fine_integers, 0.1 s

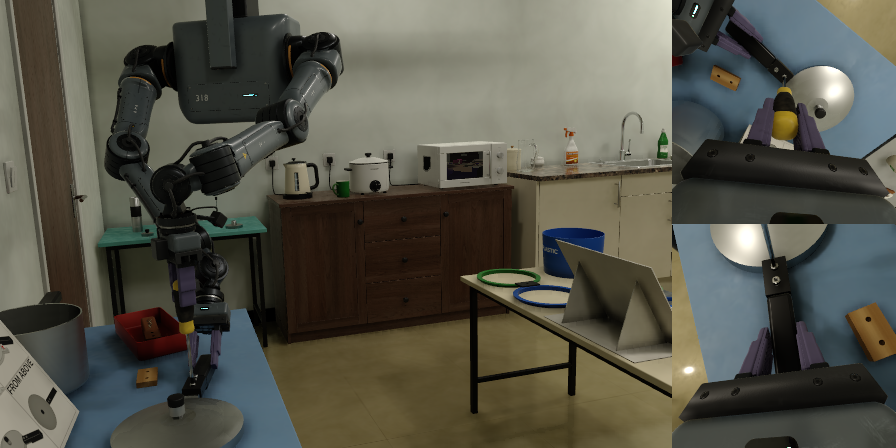R 526 75 35, 65 15 -74, 23 -97 0, 34. L 628 96 205, -1 0 -100, 70 71 0, 29. Base. Camera 1608 592 513, -96 -20 -17, -20 98 -4
52613,7471,3479,-28421,-3293,-10963,3421,62827,9630,20495,-11856,-29043,41,2852,0,0,0

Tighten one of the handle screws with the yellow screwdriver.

52580,7466,3400,-28442,-3317,-10895,0,62832,9639,20745,-15237,-27416,44,0,6,-8,1
